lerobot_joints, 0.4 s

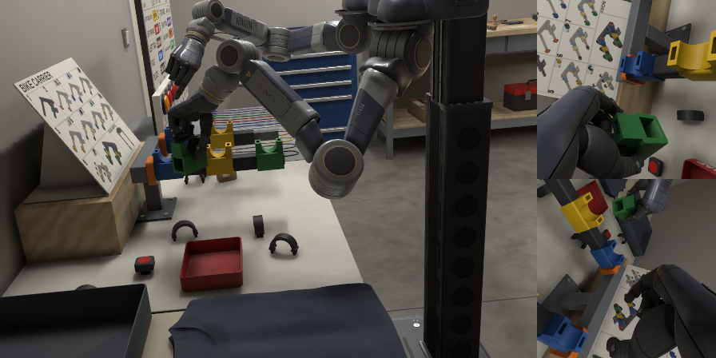R joints 41 85 -66 85 93 -69 -58, 580 -110 295, 50 -1 -87, 1 100 0, 33, tips 15 14 124, 15 79 125, 6 44 74, -10 40 66, -22 39 60. L joints 42 56 -51 105 42 -91 -15, 539 201 217, 24 27 -93, -75 66 0, 23, tips 14 -20 124, 16 -71 126, 7 -45 63, -10 -42 56, -22 -41 51. Torso joints 574. Base. Camera 396 1360 560, -2 -94 -34, -100 5 -8
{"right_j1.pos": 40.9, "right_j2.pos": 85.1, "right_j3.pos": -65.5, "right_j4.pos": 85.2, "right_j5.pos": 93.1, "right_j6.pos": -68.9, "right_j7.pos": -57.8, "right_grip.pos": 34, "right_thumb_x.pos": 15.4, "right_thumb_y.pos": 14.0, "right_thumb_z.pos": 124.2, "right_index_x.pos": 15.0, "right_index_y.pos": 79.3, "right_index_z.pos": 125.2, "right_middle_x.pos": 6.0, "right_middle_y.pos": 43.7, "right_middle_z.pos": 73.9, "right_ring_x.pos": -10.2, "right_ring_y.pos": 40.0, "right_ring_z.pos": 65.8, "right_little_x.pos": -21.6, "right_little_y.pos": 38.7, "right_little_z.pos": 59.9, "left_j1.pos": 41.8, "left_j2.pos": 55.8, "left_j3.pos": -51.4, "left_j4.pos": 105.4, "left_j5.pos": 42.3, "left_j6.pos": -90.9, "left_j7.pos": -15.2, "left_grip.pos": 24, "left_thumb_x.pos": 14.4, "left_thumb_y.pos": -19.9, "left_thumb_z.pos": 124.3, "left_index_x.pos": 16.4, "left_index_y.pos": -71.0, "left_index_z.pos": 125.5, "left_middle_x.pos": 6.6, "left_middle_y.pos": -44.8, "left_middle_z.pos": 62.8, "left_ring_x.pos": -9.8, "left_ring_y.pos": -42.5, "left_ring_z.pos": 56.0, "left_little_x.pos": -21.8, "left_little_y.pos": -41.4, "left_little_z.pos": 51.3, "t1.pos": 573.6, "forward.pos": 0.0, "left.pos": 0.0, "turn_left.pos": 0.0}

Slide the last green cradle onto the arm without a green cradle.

{"right_j1.pos": 40.8, "right_j2.pos": 85.1, "right_j3.pos": -65.5, "right_j4.pos": 85.2, "right_j5.pos": 93.1, "right_j6.pos": -68.9, "right_j7.pos": -57.8, "right_grip.pos": 34, "right_thumb_x.pos": 15.5, "right_thumb_y.pos": 13.8, "right_thumb_z.pos": 124.2, "right_index_x.pos": 15.0, "right_index_y.pos": 79.0, "right_index_z.pos": 125.2, "right_middle_x.pos": 5.8, "right_middle_y.pos": 43.4, "right_middle_z.pos": 73.4, "right_ring_x.pos": -10.2, "right_ring_y.pos": 39.9, "right_ring_z.pos": 65.8, "right_little_x.pos": -21.4, "right_little_y.pos": 38.7, "right_little_z.pos": 59.9, "left_j1.pos": 37.3, "left_j2.pos": 57.8, "left_j3.pos": -49.2, "left_j4.pos": 118.7, "left_j5.pos": 50.4, "left_j6.pos": -100.4, "left_j7.pos": -10.8, "left_grip.pos": 8, "left_thumb_x.pos": 16.1, "left_thumb_y.pos": -41.1, "left_thumb_z.pos": 119.4, "left_index_x.pos": 18.3, "left_index_y.pos": -50.6, "left_index_z.pos": 120.1, "left_middle_x.pos": 6.6, "left_middle_y.pos": -44.9, "left_middle_z.pos": 62.7, "left_ring_x.pos": -9.8, "left_ring_y.pos": -42.7, "left_ring_z.pos": 55.7, "left_little_x.pos": -21.4, "left_little_y.pos": -41.4, "left_little_z.pos": 51.4, "t1.pos": 573.7, "forward.pos": -0.1, "left.pos": 0.0, "turn_left.pos": 0.0}
